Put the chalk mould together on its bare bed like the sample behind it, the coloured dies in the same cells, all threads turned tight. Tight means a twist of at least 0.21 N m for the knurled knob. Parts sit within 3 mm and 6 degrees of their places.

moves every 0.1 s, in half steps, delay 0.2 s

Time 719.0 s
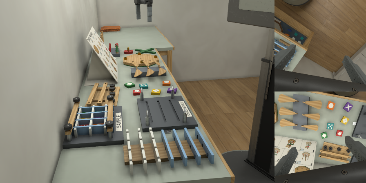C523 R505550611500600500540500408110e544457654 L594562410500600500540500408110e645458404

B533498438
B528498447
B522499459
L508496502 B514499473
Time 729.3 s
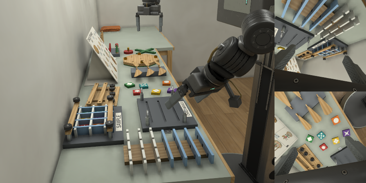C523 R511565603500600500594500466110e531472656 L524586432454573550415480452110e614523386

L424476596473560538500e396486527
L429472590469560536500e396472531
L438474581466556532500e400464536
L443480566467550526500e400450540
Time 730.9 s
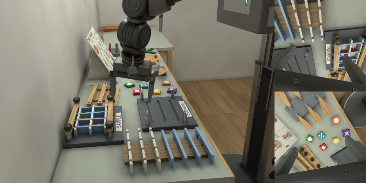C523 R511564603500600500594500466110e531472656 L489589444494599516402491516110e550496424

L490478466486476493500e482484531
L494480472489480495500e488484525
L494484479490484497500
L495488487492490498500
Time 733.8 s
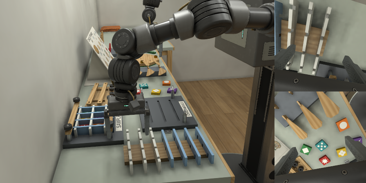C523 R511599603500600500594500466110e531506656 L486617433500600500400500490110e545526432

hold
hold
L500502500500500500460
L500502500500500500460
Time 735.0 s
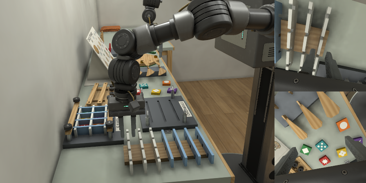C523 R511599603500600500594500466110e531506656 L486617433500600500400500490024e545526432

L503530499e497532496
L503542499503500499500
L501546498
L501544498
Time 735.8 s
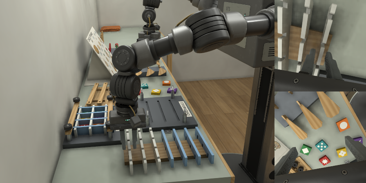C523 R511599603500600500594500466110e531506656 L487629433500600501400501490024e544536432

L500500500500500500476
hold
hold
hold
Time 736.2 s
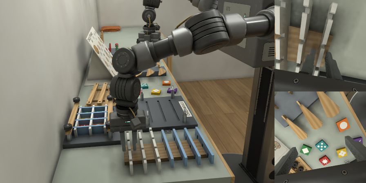C523 R511599603500600500594500466110e531506656 L487630433500600501400500490011e544536433

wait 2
L500474500
L502444501
L503408508
L506394523
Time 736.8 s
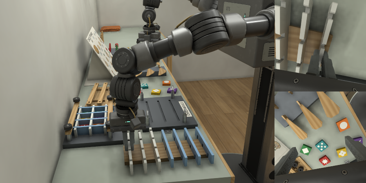C523 R511599603500600500594500466110e531506656 L486627433500600501400500490008e545533432

L516406559
L525434595e508446506
L532468621498502499500e500468513
L533488632500502500500e490482524
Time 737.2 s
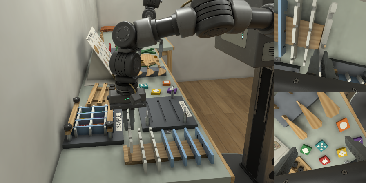C523 R511599603500600500594500466110e531506656 L489609440500600501400500490008e547521431

L534498635e486484533
L533500632e482480547
L534500630e477484556
L536500631
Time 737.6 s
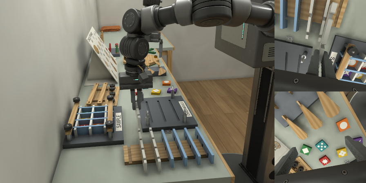C523 R511599603500600500594500466110e531507656 L495606466500600500400500491008e545516437

L535502633
L531508627500502500500
L526530606
L521554575
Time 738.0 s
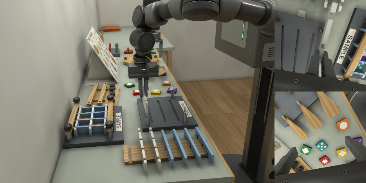C523 R511599603500600500594500466110e531506656 L502606492500600500400500491008e540516450

L511566541503500499500
L505560516e490536511
L501536503
hold
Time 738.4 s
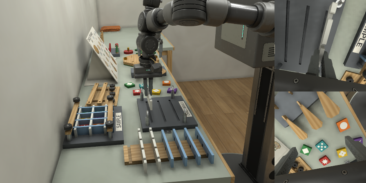C523 R511599603500600500594500466110e531506656 L505616506500600500400500492008e536524458

hold
hold
hold
L501518498
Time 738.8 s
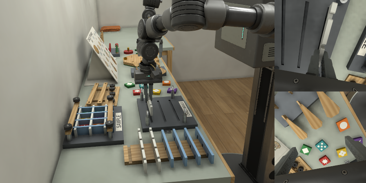C523 R511599603500600500594500466110e531506656 L506619506500600501400500492008e536525458

L501536498
L501542498
L500532500
L500524500
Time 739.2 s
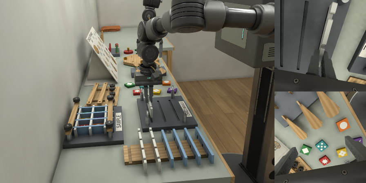C523 R511599603500600500594500466110e531506656 L506624505500600501400500492008e535529458

L500518500
L500512500
hold
hold
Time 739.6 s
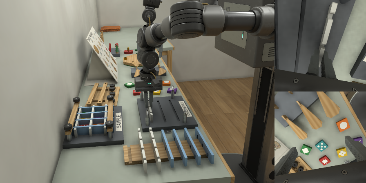C523 R512599603500600500594500466110e531506656 L506628505500600501400500492008e535532459

hold
hold
L501500498500500500500
hold
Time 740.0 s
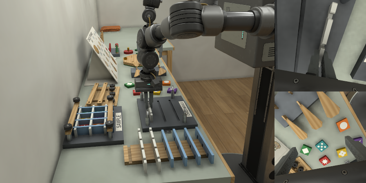C523 R511599603500600500594500466110e531506656 L506628505500600500400500492008e534532459

hold
hold
hold
hold
hold
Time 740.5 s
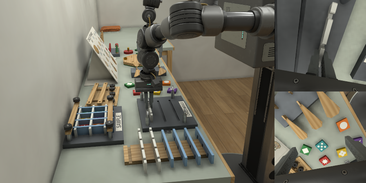C523 R511599603500600500594500466110e531506656 L506628505500600500400500492008e535532459

hold
L500500500500500500510
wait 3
L500494500
L499472502502500501500
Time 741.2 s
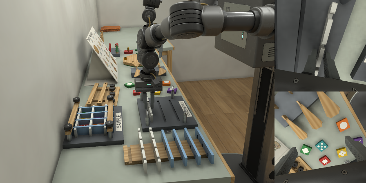C523 R511599603500600500594500466110e531506656 L506628505500600500400500492018e535532459

L500446496
L496424471
L493420441
L490444406
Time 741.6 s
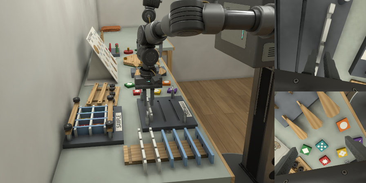C523 R511599603500600500594500466110e531506656 L506622505500600501400500492018e536526456

L488474383501500498507e534472421
L486494370e535488419
L483498371500498500500e537492425
L486500370
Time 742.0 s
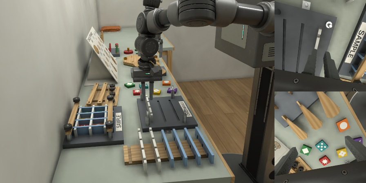C523 R511599603500600500594500466110e531507656 L503612486500600501400500492018e542519441

L486500370
L485500372
L485500372497500501500
L487504378
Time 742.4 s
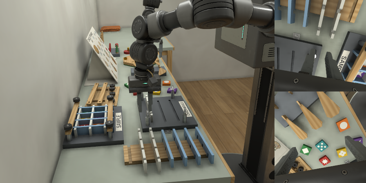C523 R511599603500600500594500466110e531507656 L500612460500600501400500491025e550520428

L488510389498498499500
L492526425
L495534464
L499526488e498510499
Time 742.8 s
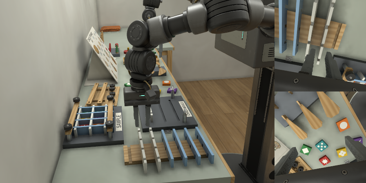C523 R511599603500600500594500466110e531507656 L498613437500600500400500491025e553522422

L499510497
L499500502499500502500
hold
hold
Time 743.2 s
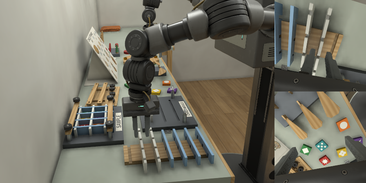C523 R511599603500600500594500466110e531506656 L497617434500600500400500491025e553524422

L500510500
L500524500
L500538500
L500544500
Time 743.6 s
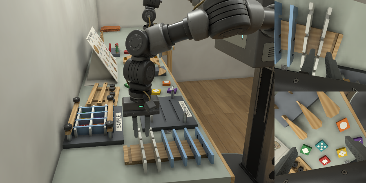C523 R511599603500600500594500466110e531506656 L497619434500600500400500491025e553525422

L500544500
L500540500
L500528500
hold
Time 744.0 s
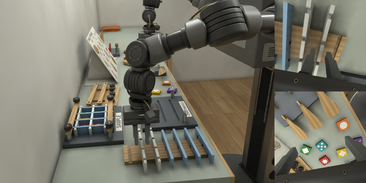C523 R511599603500600500594500466110e531506656 L497627434500600500400500491025e551531422

hold
L500498500500500500476
hold
hold
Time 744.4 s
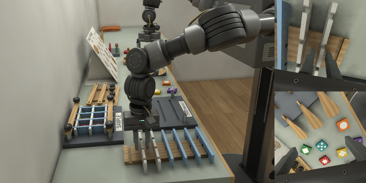C523 R511599603500600500594500466110e531506656 L497630434500600500400500491025e551532422

hold
hold
hold
hold
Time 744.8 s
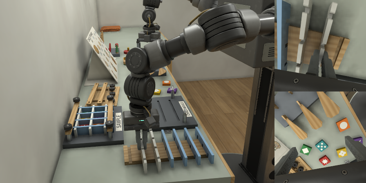C523 R511599603500600500594500466110e531506656 L497630434500600500400500491008e551532422

hold
L502476501
L501446503
L503408508
L507392521e512428503
L518404558e509432509
L529434595e501450516
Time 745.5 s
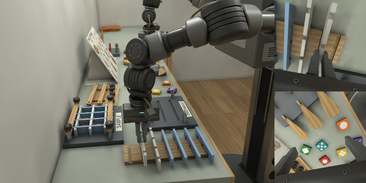C523 R511599603500600500594500466110e531506656 L497618435500600500400500491008e554522421

L537468620e490474524
R500500500 L539488629501502498500
L539498633
L539500633
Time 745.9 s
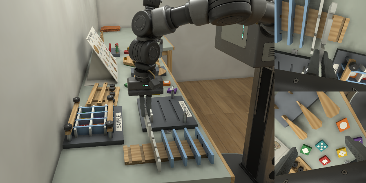C523 R511599603500600500594500466110e531507656 L503606454500600499400500491008e552515426

L540502631
L541500629e463498566
L540500631500502500500e461496579
L539506629e462500586
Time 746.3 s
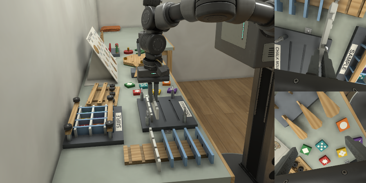C523 R511599603500600500594500466110e531506656 L511606479500600500400500491008e546515437

L533530605e466520574
L523552576e471538555
L514564540e478546536
L504558515
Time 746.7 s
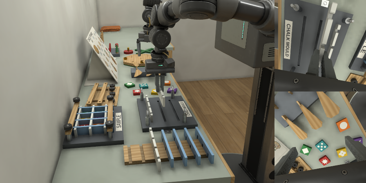C523 R511599603500600500594500466110e531506656 L518609503500600499400500492008e538518452

L501538503
hold
hold
hold
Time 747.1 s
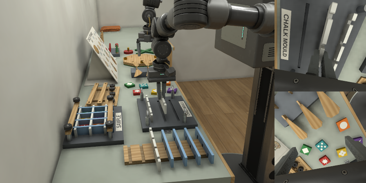C523 R511599603500600500594500466110e531506656 L519619506500600500400500492008e537524454

hold
L500518500
L499536502
L499540502
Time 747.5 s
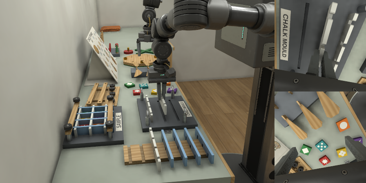C523 R511599603500600500594500466110e531506656 L519620506500600500400500492008e537525454

L498530499
L500522500502500501500
L502518501
L500510500
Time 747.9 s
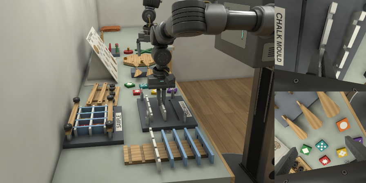C523 R511599603500600500594500466110e531506656 L519627507500600500400500492008e536530455

hold
hold
hold
hold
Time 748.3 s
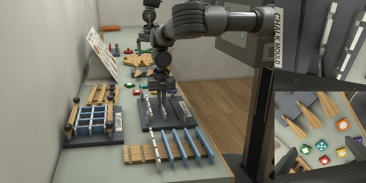C523 R511599603500600500594500466110e531506656 L519628507500600499400500492008e535531455

L501500498500500500500
hold
hold
hold
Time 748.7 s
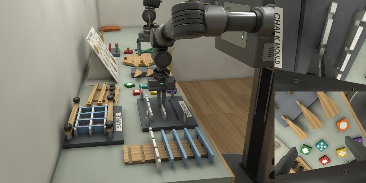C523 R511599603500600500594500466110e531506656 L519628506500600499400500492008e535531455

hold
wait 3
L500500500500500500510
hold
hold
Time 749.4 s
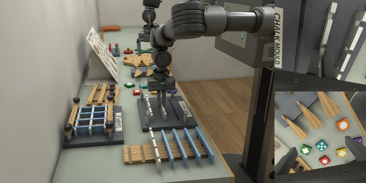C523 R511599603500600500594500466110e531506656 L519628506500600499400500492010e535531455

hold
L500494500
L502472501502500501500
L500454491
